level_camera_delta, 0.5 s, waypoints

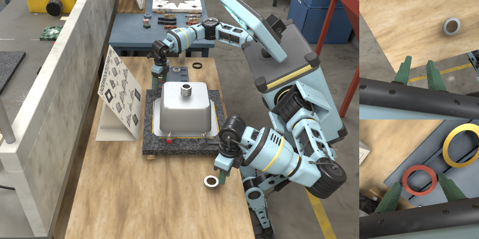R -71 1050 1596, 0 100 1, 47 -1 88, 75. L 181 886 780, 0 100 0, 50 0 87, 31. Base. Camera 1076, 2 63 77, 100 -3 0

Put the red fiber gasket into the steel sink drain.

R500500501500500500486 L500500500 B500500500
